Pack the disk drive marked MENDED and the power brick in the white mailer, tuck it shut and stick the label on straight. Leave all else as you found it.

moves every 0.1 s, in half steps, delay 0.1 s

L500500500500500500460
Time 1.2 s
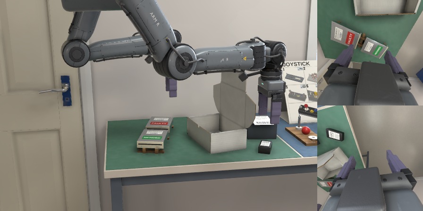C516 R587605558500600500511500401094e509548513 L510600631500600500510500401094e424553603

L496510500502506496500
L492528499509514491500
L482544499515526483500
L476552498520536478500
L472550494522540474500e411436629
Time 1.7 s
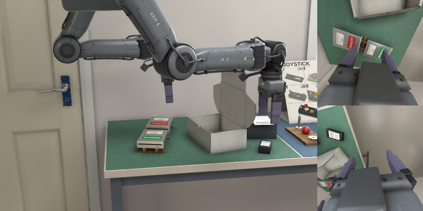C516 R587605558500600500511500401094e509548513 L506610630515598511489513401054e411547611

L472540494522540474500e434430667
L468532493524540474500e469432656
L467528489524538476500e494444620
L465522491526540476500
L464518495528542474500
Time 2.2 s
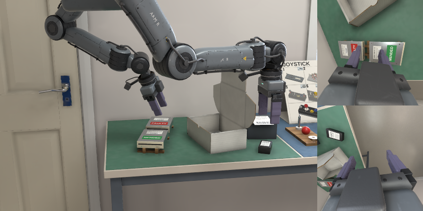C516 R587605559500600500511500401094e509548513 L498618628541589521463538415054e402531646

L463516491528542474500
L465512489528542474500
L467510489528542474500
L467510489528544474500
L469510487526544474500
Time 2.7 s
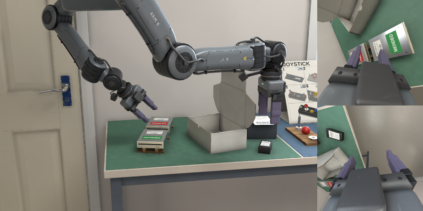C516 R587605558500600500511500401094e509548513 L488621626569569520447568449054e398524650

L469512487526544474500
L469514487526544474500
L471514488524544474500
L475516488522544476500
L475518488520542478500
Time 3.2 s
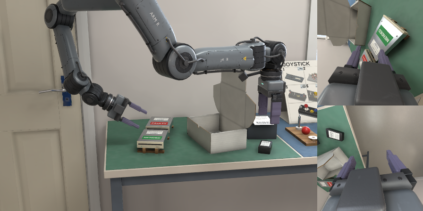C516 R587605558500600500511500401094e509548513 L479625622588547500453588490054e401525653

L481516490514534481500
L489512493507524487500
L494508496505514492500
hold
hold
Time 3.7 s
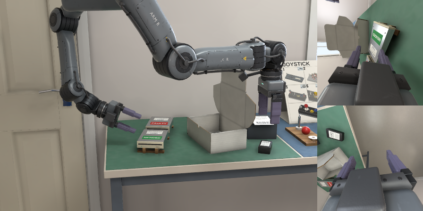C516 R587605558500600500511500401094e509548513 L476628621592537486463593506054e404528653

L502502500
L502512500500502500500
L502522500
L504534500500502500500
L508544501500504500500
L512544499
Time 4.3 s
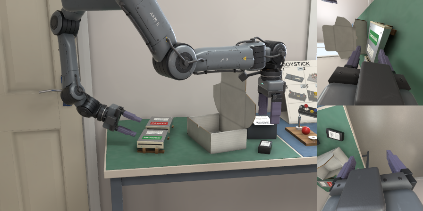C516 R587605558500600500511500401094e509548513 L477634621592537484463593506054e407534649

L516536497500502502500
L522522496500502502500
L526512496
L524506496
L518502496
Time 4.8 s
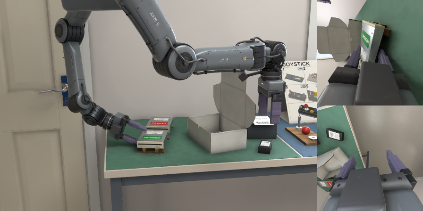C516 R587605559500600500511500401094e509548513 L483641620591538482463593507054e411539646

hold
hold
hold
L500500500500500500460
L500500500500500500460
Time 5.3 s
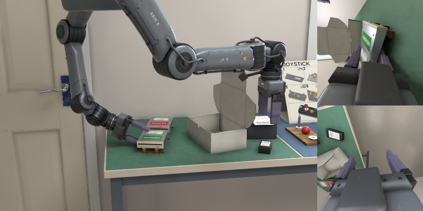C516 R587605558500600500511500401094e509548513 L484641620591538482463593507054e412539647

L500500500500500500460
hold
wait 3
L500500500500500500460
L502500500500500500470
hold
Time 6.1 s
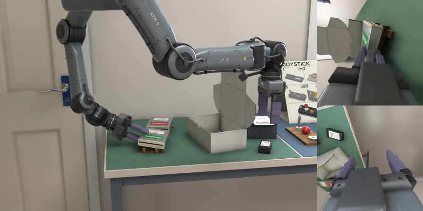C516 R587605559500600500511500401094e509548513 L485641620591537482464593506029e412539646

L498496498
L498484500
L496468500
L492452501
L488444501
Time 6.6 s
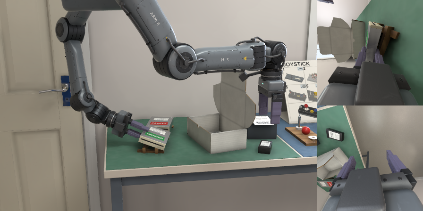C516 R587605558500600500511500401094e509548513 L484636619591537483463593506025e409534652

L496442502
L500454500
L500470500
L500482500
hold
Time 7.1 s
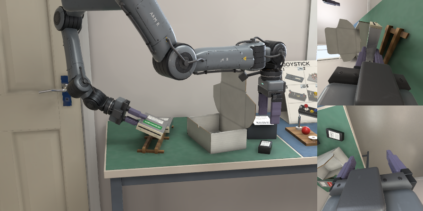C516 R587605558500600500511500401094e509548513 L483624620591539482462592507025e407526659

hold
hold
R500496500 L500494500
R500482500e500484500 L500482500e500484500
R500466500e500466500 L498464502e502468500
R502454502e500456500 L500452502500500496500e500456500
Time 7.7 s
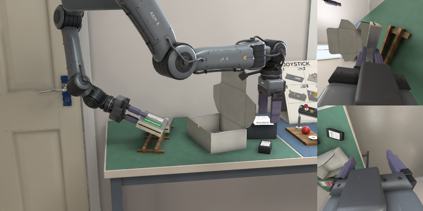C516 R587602558500600500511500401094e509544513 L483621620591538482462592507025e407522659

R500452500e500458500 L500448500e498454502
R500454500e500460500 L500452500e498454502
R500460500e500460500 L500458500e500458500
R500470500e500460500 L502470500e500466494
Re500474500 L502486500e501482490
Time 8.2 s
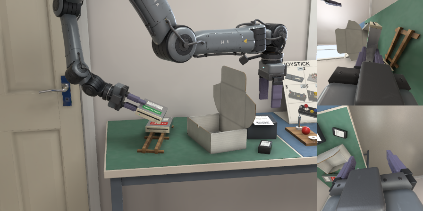C516 R587590558500600500511500401094e509533513 L483608620591538482463593507025e407511659

L500496500
hold
hold
hold
B501500501
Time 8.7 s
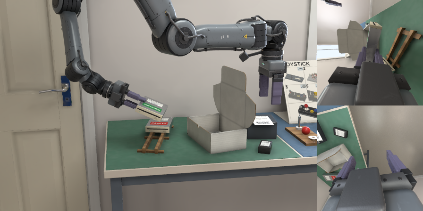C516 R587589558500600500511500401094e509532513 L483608620591538483463593507025e407511659

B505503508
B514508521
B523513535
B532518548
B539522559
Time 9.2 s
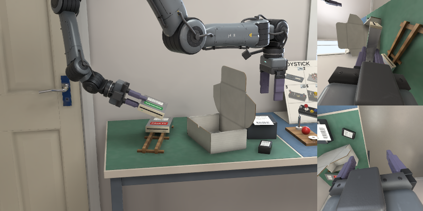C516 R594589578500600500521500402094e521532525 L484608628592538492463593503025e405511660

B543525567
B546527571
B546528571
B544527568
B540524563
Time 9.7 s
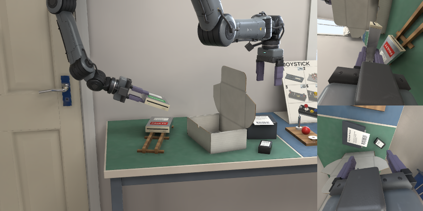C516 R604589633500600500546500411094e547532562 L485608653591537516463593494025e400511662

B535521554
B528516543
B519511530
B510505515
hold
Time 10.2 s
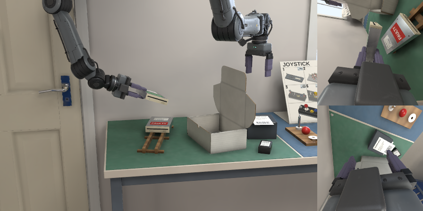C516 R603589664500600500558500419094e557532585 L482608666588538529464593488025e397511663

hold
hold
hold
hold
L502498498
L519498492498502502500
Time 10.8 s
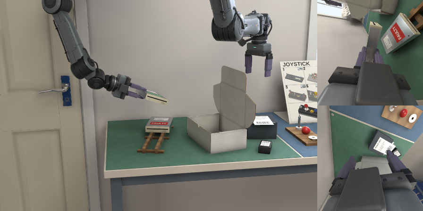C516 R603589663500600500558500418094e557532585 L482608665588538529464593488025e397511663

L540500481496502506500
L565498471491504511500
L582496461489506515500
L588494459489506517500
L590492457486504519500
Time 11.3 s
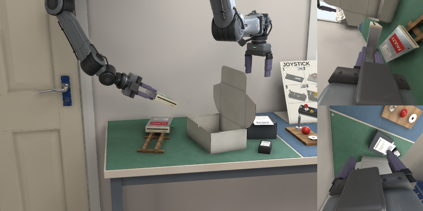C516 R603589663500600500558500418094e557532585 L498608658584550523453587483025e400514666

L588488457488504521500
L586488457488506521500
L584488455488504519500
L584488453490504519500
L583488449492504519500
